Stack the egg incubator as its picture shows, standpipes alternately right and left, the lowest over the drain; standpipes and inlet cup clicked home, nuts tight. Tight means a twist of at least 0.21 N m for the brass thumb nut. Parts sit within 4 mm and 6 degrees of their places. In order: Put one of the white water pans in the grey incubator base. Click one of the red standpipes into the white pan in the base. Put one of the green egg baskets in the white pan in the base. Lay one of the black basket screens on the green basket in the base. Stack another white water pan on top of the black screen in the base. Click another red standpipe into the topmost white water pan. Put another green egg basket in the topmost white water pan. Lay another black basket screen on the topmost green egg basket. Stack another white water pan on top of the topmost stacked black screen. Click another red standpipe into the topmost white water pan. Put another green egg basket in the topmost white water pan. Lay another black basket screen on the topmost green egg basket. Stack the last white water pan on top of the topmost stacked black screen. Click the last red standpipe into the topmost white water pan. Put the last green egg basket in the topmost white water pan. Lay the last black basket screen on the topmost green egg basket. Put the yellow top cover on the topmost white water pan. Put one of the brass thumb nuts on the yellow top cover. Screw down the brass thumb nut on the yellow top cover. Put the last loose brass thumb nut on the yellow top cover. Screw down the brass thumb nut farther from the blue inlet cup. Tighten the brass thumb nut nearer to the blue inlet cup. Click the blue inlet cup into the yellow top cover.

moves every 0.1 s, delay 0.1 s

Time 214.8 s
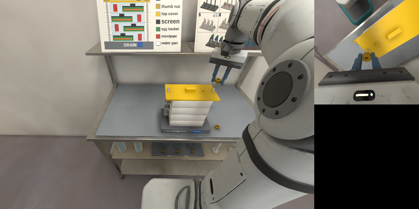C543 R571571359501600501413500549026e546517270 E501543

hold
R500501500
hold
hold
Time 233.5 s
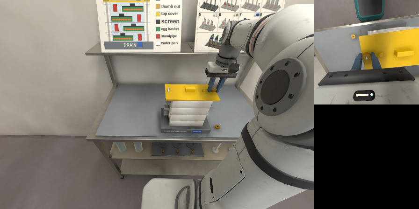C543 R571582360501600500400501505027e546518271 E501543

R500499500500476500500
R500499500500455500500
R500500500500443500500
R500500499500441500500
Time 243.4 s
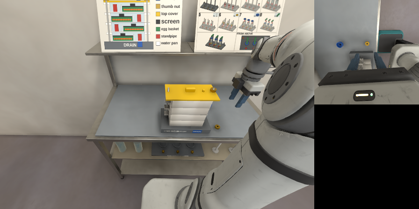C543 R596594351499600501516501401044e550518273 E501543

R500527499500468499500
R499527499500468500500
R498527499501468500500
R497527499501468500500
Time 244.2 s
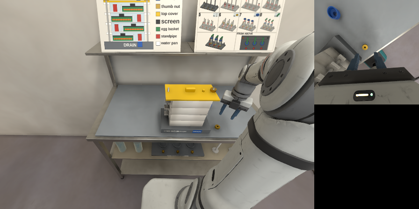C543 R595615350500600500585500447044e552519278 E501543

R495525500501468500500
R496524500500471500500
R497522499500476499500
R499515500500485500500
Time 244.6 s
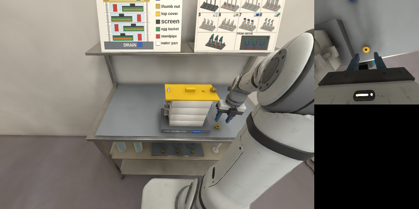C543 R593626350500600500599500489044e554519281 E501543

R500507500500493500500
R500501500
hold
hold
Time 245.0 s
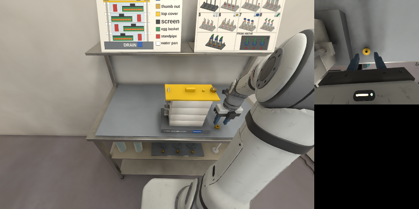C543 R593630350500600500600500503044e555520283 E501543

R500500500
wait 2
R500509500
R500519500
R500524500
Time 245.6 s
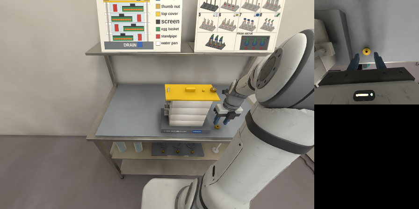C543 R593631350500600500600500503044e555520284 E501543

R500521500
R500514500
R500508500
R500503500
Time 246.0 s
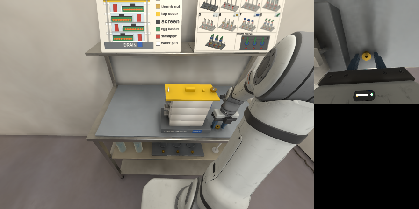C543 R593639350500600500600500503044e558521288 E501543

hold
hold
R500500500500500500460
R500500500500500500460
R500500500500500500460
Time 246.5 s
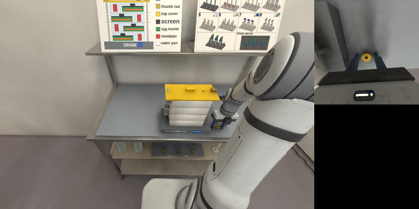C543 R593640350500600500600500503044e558522289 E501543

hold
R500500500500500500465
hold
hold
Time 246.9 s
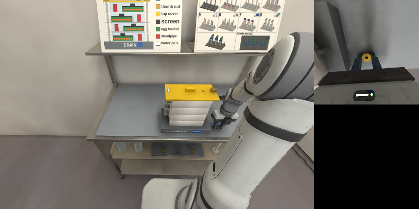C543 R593640350500600500600500503027e558522289 E501543

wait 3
R500487500
R500474500501499500500
R501465499501492500500
R502467499500487500500
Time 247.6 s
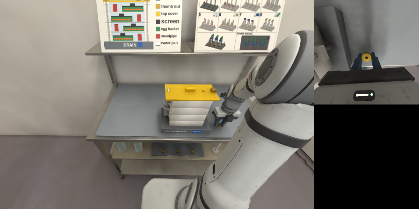C543 R593632350500600501600500507027e556520284 E501543

R502479500499489500500
R501492500
hold
hold
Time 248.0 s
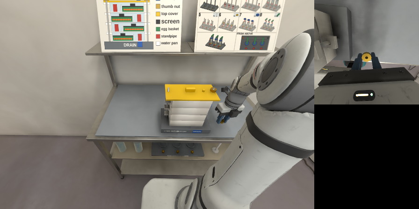C543 R593626350500600500599500517027e554519282 E501543

R503483500500489500500
R505465499501477500500
R505453498501470500500
R503452498500470500500
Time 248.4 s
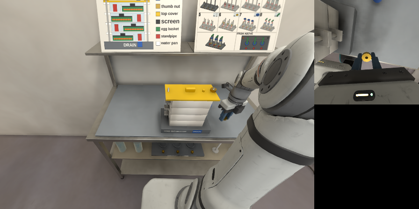C543 R595615350500600501591499541027e552518277 E501543

R499452499499469500500
R495452499500469500500
R489453499500469500500
R483455500500469501500
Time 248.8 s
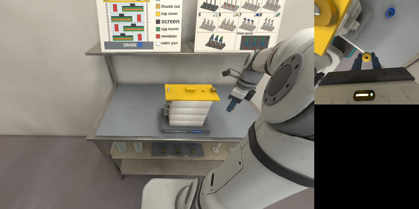C543 R593596349501600500565499576027e548518270 E501543

R477458501500469501500
R472460501500469500500
R467464501500469500500
R464467502500469500500
